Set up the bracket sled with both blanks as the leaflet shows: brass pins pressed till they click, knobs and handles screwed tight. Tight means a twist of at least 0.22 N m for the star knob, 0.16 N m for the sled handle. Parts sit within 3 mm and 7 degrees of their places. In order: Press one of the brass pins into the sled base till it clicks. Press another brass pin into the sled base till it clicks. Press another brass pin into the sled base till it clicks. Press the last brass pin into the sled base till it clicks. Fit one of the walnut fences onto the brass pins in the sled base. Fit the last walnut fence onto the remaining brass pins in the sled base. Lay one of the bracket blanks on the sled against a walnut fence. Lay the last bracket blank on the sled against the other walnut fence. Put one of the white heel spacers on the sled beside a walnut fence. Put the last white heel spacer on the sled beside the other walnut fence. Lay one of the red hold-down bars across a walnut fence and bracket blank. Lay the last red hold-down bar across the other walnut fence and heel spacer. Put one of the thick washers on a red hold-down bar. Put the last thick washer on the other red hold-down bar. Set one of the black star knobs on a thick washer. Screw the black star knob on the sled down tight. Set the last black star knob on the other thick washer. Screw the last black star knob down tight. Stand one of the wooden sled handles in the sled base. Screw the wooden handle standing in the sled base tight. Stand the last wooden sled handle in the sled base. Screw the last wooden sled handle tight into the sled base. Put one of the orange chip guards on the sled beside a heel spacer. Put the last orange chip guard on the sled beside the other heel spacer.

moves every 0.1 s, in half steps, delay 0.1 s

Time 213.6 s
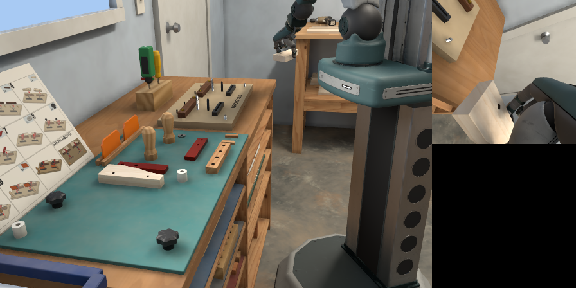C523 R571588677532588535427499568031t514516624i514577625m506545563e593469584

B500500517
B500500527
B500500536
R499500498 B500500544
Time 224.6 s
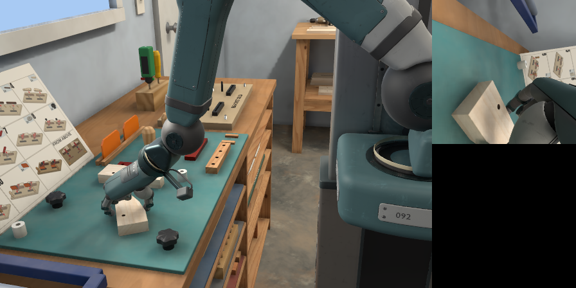C523 R453618435490588547402500479041t514509624i515585626m506545564e520486407

Rt500498500m500499507
Rt500501500m500500505
hold
hold
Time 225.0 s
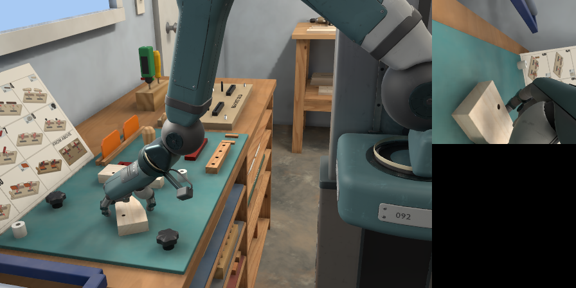C523 R453618435490588547402500479048t515504624i515590625m506543572e520486407

Rm500500501
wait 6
R503492503
R503478503
R505466503
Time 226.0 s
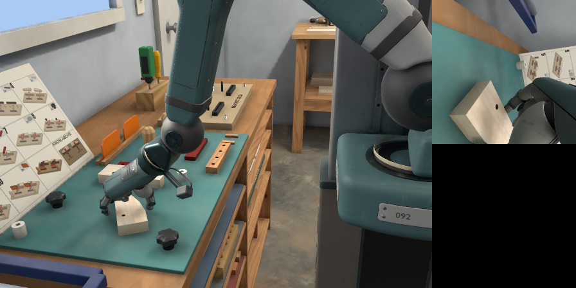C523 R452617435490588547402500479047t515504624i515590625m506544574e520486407

R505462503
R503470503
R505486503
hold
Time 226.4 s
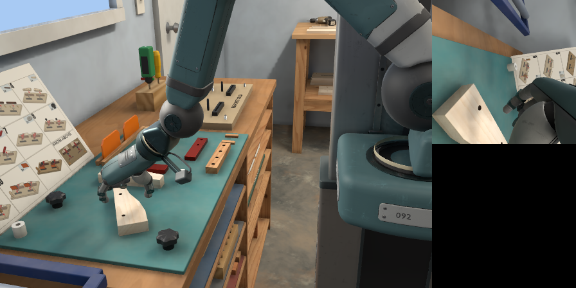C523 R452610435490588547402500479047t515504624i515590625m506544574e525481405

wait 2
Rt500498500i502502500m500500504
Rt500493501i504508501m499502521
Rt500488500i506513500m498523542
Rt500486498i506513498m500555545
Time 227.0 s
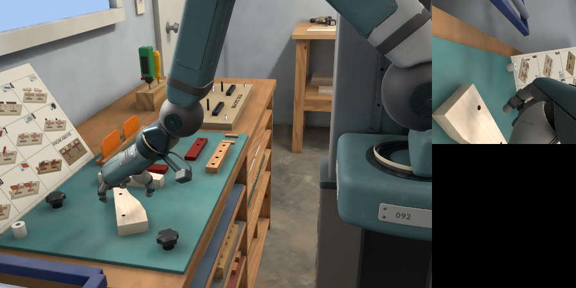C523 R453609435490588547402500479051t515502625i516593626m506543580e526480405

Ri506508498m501554530
Rm502537511
Rm501519500
hold
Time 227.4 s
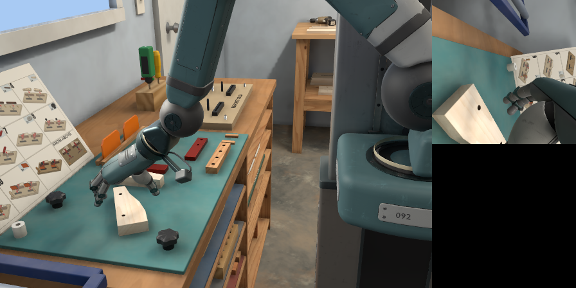C523 R453609435490588547402500479096t515489623i523606624m506597626e526480405

hold
hold
Rm500501500
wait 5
R503496503491508498500t500513502i500490501m500493500
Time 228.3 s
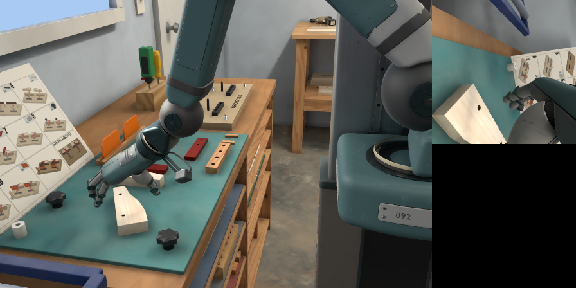C523 R453609435490588547402500479096t515488623i524606624m506606625e526480405

R501492504482516497500t500516502i500485501m500488500
R501488504478522496500t500512501i500486500m500488500
R499488502476524494500i500495500m500489500
R499488502476526494500t500503500i500497500m500495500
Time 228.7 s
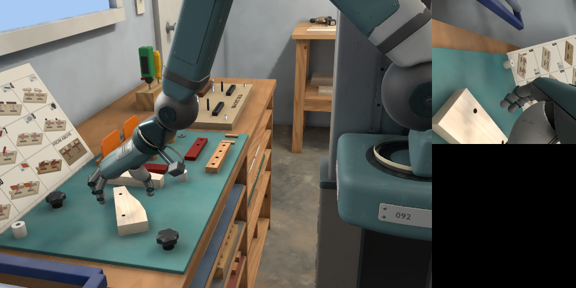C523 R452608435495591540401500487081t515500625i524594625m506598625e527479405

R501488504476528496500t500503500m500499500
R501488504476528496500t500507500i500495500m500499500
R501488502476528496500t500501500i500499500m500498500
R501490502478528494500m500498500
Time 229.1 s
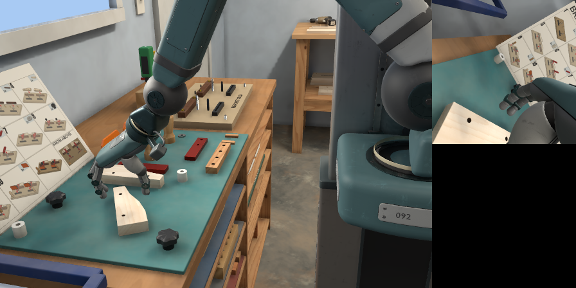C523 R452606434504597522400503507071t515504624i524589625m506591625e529478405

R501490504478528494500i500502500
R501490504480528495500
R501490504480528495500
R503492503479530493500
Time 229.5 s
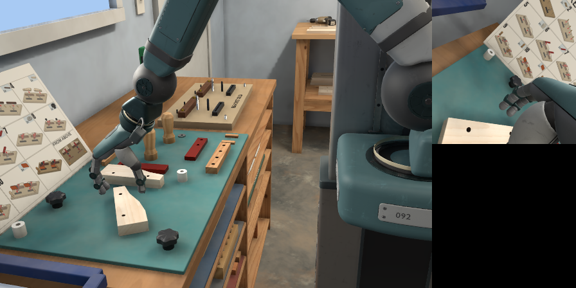C523 R451603433512599502405511530069t515505624i524589625m506590625e530477405

R502492506480530495500
R504494505482530495500
R503494503481530493500
R503496503481530493500
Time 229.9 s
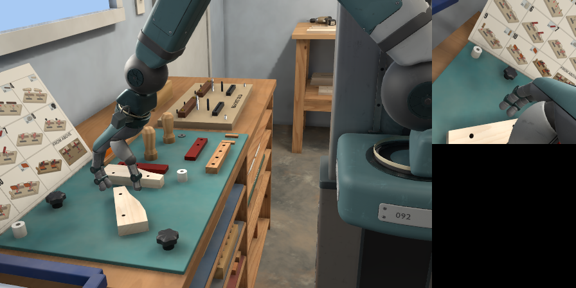C523 R451601432514598484415521549070t515505624i524589625m506590625e530477406

R503496503484530494500
R502496501484532494500
R502498501483532492500
R505498503485532492500
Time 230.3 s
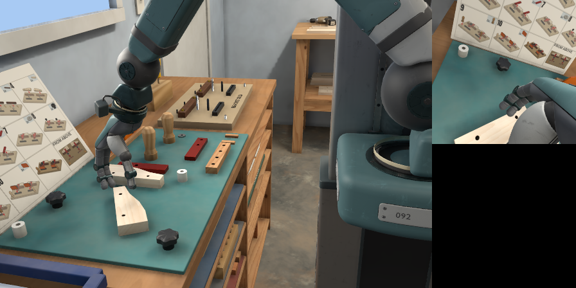C523 R450600431514594468431532564070t515505624i524589625m506590625e529478406

R505498503485532492500
R502498501487532491500
R502498501488532493500
R504500499490532493500
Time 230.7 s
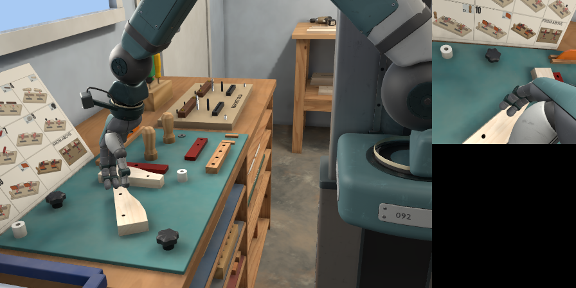C523 R450599431510589455451544575070t515505624i524589625m506590625e528479407

R504500499489532491500
R504500499489532491500
R502500499491532490500
R504500499490532488500
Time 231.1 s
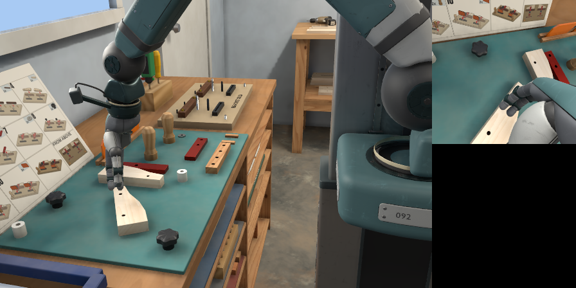C523 R450599430504585447471552581070t515505624i524589625m506590625e527480408

R503500497490534488500
R503502497493534490500
R503502497493534490500
R503500495494534487500
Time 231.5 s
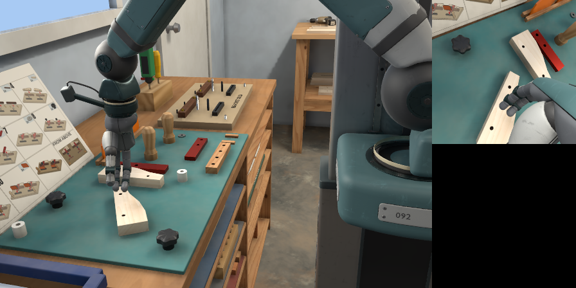C523 R449599429496581441500559581070t515505624i524589625m506590625e525482408

R503500495494532487500
R503502495496532487500
R503502495497532488500
R502502493499532488500
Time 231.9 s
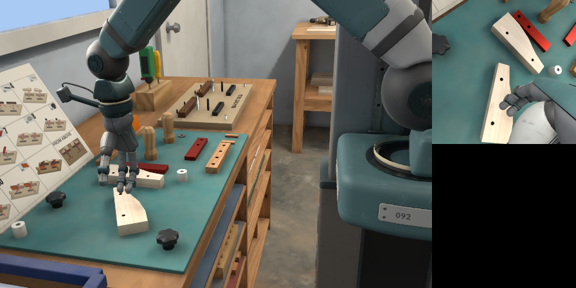C523 R449599429489579440526560575070t515505624i524589625m506590625e522484409

R502500493498534486500
R502500493500534485500
R502500493500532485500
R502502491502532485500
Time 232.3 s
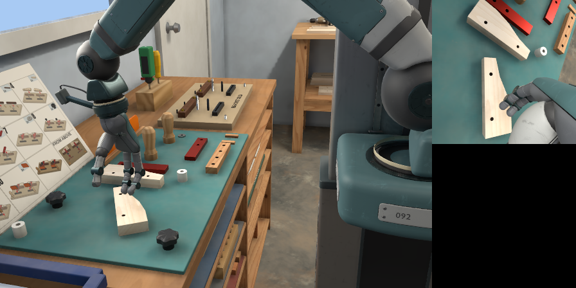C523 R449599428482581444551557565070t515505624i524589625m506590625e520486409

R502502491502532485500
R502500491504532484500
R502502493503532482500
R502502493505530482500
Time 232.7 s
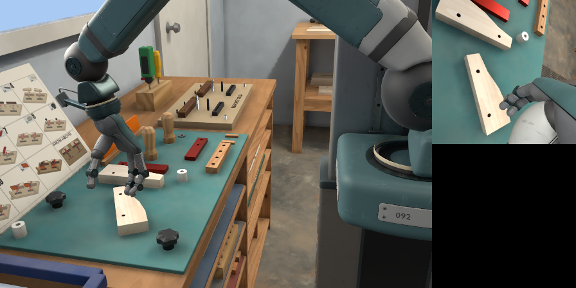C523 R448599426478584450571548551070t515505624i524589625m506590625e517489408

R500502492506530484500
R500500492508530483500
R502502491510530483500
R502504493510530483500
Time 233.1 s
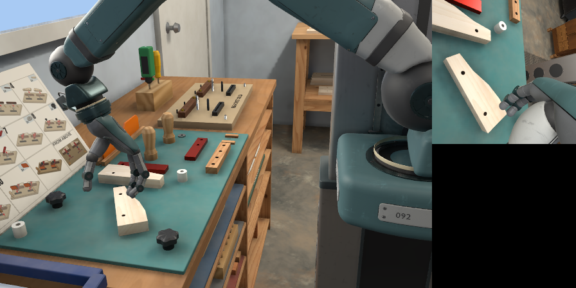C523 R448600425480589460587535534070t515505624i524589625m506590625e513494408

R502502493512528482500
R502502491512528482500
R502504491512528482500
R500502494512524482500
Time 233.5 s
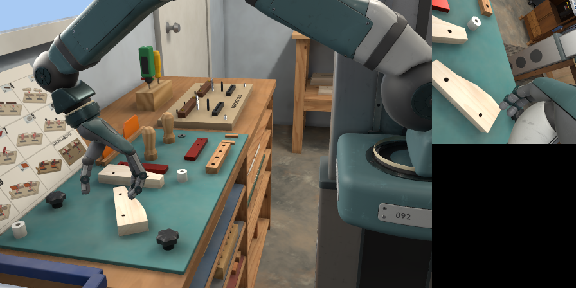C523 R447600424483594470596523517070t515505624i524589625m506590625e509499407

R500502494510522485500
R503502495509518489500
R503502497508512492500
R505502496
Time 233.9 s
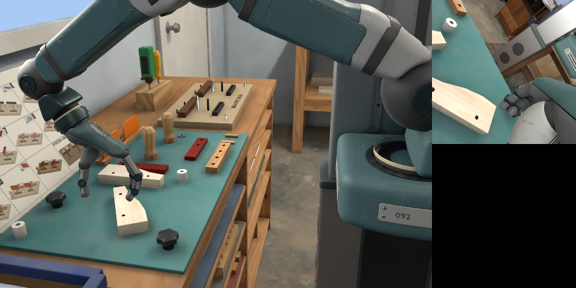C523 R447601423492598482600508500070t515505624i524589625m506590625e505505406

hold
R504500499500500500500
R504500501
hold
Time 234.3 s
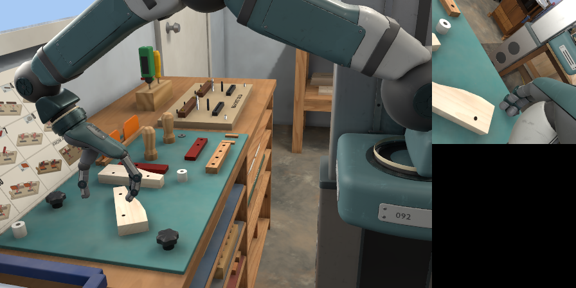C523 R447601423494598483600506497070t515505624i524589625m506590625e505506406

hold
hold
R505500496
hold
R505500496
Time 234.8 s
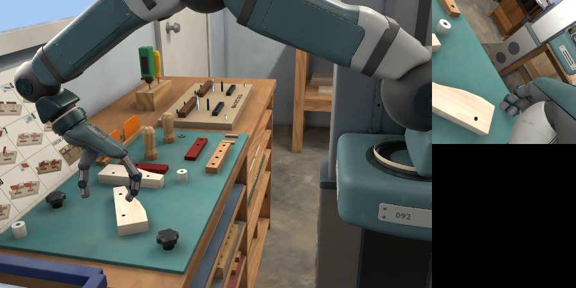C523 R447601423494598483600506497070t515505624i524589625m506590625e505506406

hold
hold
hold
B494500500
B482500500
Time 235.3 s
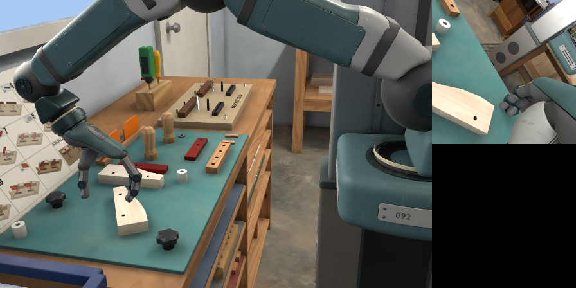C523 R447601423494598483600506497070t515505624i524589625m506590625e505506406

B469500500
B459500500
B450500500
B443500500
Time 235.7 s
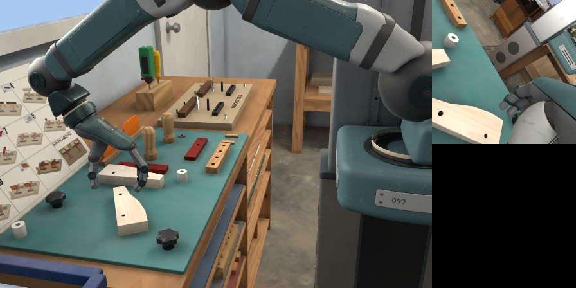C523 R450601434494598483600506497070t515505624i524589625m506590625e507506418

B439500500
B436500500
B438500500
B442500500
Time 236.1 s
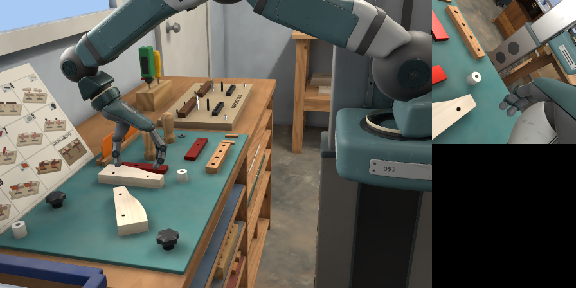C523 R456601460494598483600506497070t515505624i524589625m506590625e514506443

B448500501
B456500501
B467500500
B480500500
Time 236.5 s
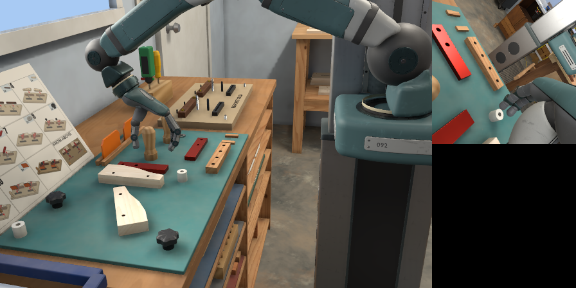C523 R461601483494598483600506498070t515505624i524589625m506590625e519506466

B492500500
hold
hold
R497506468500494500500 B500500500
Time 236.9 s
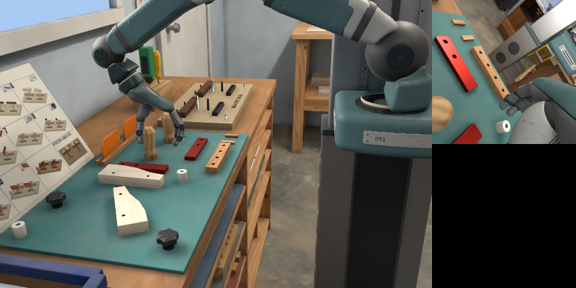C523 R463601488494598483600506498070t515505624i524589625m506590625e520506471

R487512437500486500500
R478516415500482500500
R478518406500480500500
R481516403501478502500
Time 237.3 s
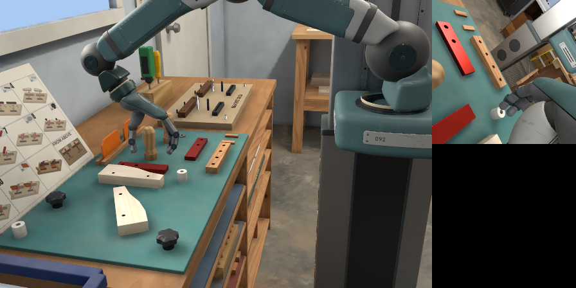C523 R459603476496598483600505506070t515505624i524589625m506590625e518508464

R488516404499478502500
R490516403500480500500
R494518404500480500500
R499516413499482502500
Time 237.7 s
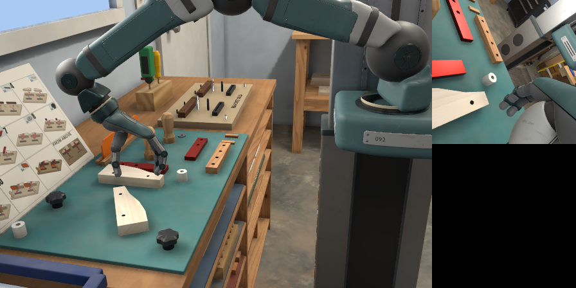C523 R454607454499598482597505522070t515505624i524589625m506590625e514513451

R502512427499484502500
R505508443500488500500
R507508459500492500500
R507506479
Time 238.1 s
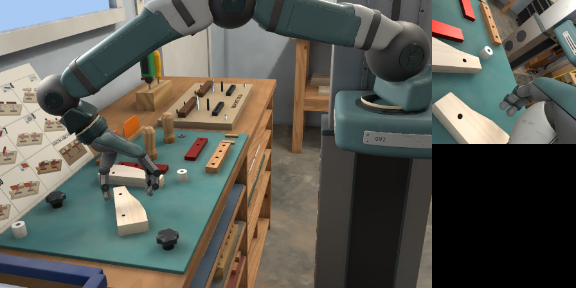C523 R453609437500598482594506534070t515505624i524589625m506590625e513517441

R507500496498498501500
hold
R507500502
hold
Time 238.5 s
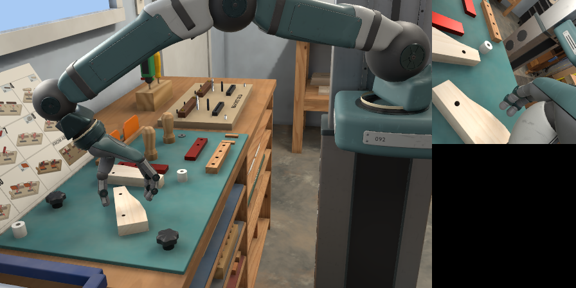C523 R453610434501598482593506536070t515505624i524589625m506590625e513518440

hold
hold
R510502499
hold
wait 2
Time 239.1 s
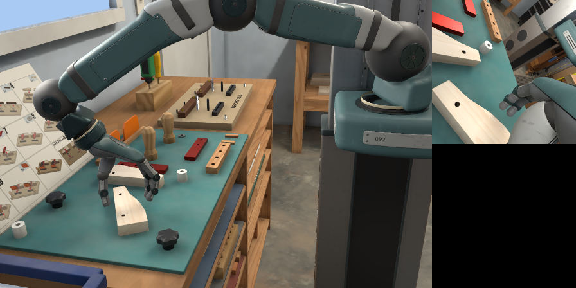C523 R453610434501598482593506536070t515505624i524589625m506590625e513517440

R508516500
R509530502
R507532502
R507524502
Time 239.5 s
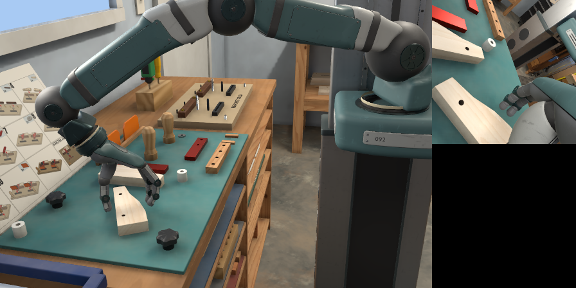C523 R453614435501598482593506536070t515505624i524589625m506590625e513519440

R508512500
R508504500
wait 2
Rt500505500i500494500m500495500
hold
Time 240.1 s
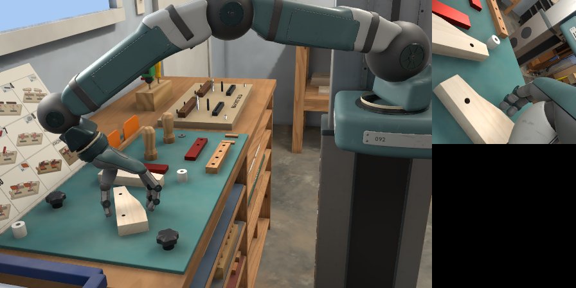C523 R453616435501598482593506536069t515505624i524589625m506589625e512521440

Rm500495500
Rt500504500i500495500m500495500
Rt500504500i500495500m500495500
Rt500504500i500495500m500495500
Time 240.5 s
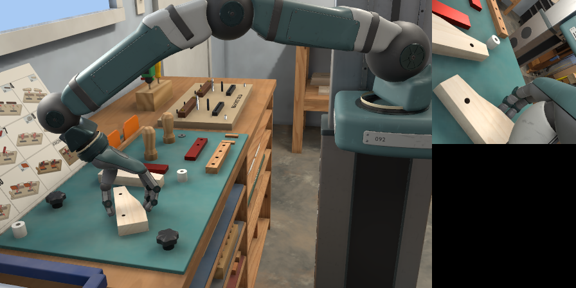C523 R453616435501598482593506536057t515510624i524582625m506583625e512521440

Rt500504500i500495500m500495500
Rt500504500i500495500m500495500
Rt500499500i500495500m501500500
Rt500506500i500498500m500498500
Rt501517498i499494499m500494498
